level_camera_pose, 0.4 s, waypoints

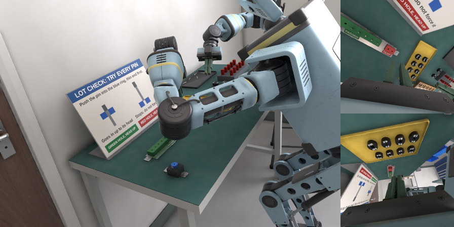R 108 426 1252, -24 65 -72, 95 1 -31, 4. L -30 424 1044, 9 96 28, 17 -29 94, 12. Base. Camera 575, -7 44 90, 99 16 0
R527607563476565428595501469004 L493606511509596528517471594012 B500500500

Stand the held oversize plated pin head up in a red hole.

R527608562475565428595501469000 L508597532516587547522450584012
